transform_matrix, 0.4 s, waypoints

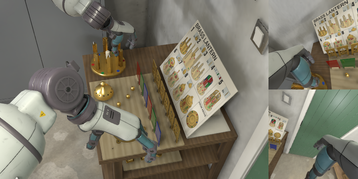R 491 -488 429, 0 -1 -100, 90 -44 0, 119, tips 21 -14 152, 30 130 154, 6 130 155. L 698 141 162, 0 2 -100, -93 -37 -1, 56, tips 21 -18 153, 30 -97 154, 6 -93 154. Base. Camera 382 -878 1109, 22 62 -75, 95 -32 2
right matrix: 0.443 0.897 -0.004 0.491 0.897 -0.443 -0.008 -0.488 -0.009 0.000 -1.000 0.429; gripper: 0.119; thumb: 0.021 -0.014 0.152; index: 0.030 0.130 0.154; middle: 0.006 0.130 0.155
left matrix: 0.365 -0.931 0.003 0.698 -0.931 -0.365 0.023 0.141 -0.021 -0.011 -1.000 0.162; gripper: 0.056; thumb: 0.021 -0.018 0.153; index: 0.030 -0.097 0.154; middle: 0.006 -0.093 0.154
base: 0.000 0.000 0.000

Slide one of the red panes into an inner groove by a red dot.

right matrix: 0.442 0.897 -0.003 0.492 0.897 -0.442 -0.008 -0.488 -0.008 0.000 -1.000 0.428
left matrix: 0.097 -0.995 0.029 0.725 -0.995 -0.097 0.006 0.097 -0.003 -0.029 -1.000 0.157; gripper: 0.028; thumb: 0.021 -0.034 0.153; index: 0.030 -0.082 0.154; middle: 0.006 -0.082 0.154
